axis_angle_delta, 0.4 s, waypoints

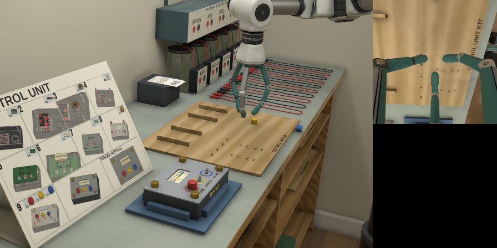R 449 -185 95, -1 0 -100, -90 45 1, 33, tips 0 -23 199, 20 12 199, -20 12 199. Base. Camera 45 1179 616, 37 -85 -37, -91 -41 5

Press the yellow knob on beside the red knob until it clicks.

position: 0.7 -13.1 -2.4; rotation: -0.98 -0.16 -0.09 0.2; gripper: 3.3; thumb: 0.0 0.0 0.0; index: 0.0 0.0 0.0; middle: 0.0 0.0 0.0
base: 0.0 0.0 0.0
